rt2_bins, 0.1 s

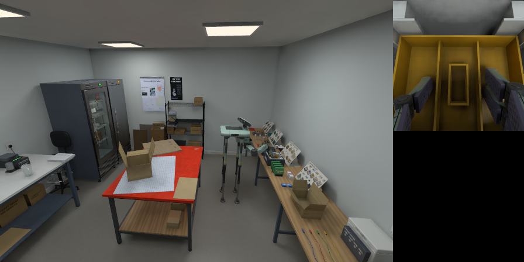R 634 -98 885, 51 -1 -86, -2 -100 0, 70. Base. Camera -387 -2792 2255, -8 94 -33, 100 8 0

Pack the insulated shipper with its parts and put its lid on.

0 128 128 131 128 128 128 105 128 128 128
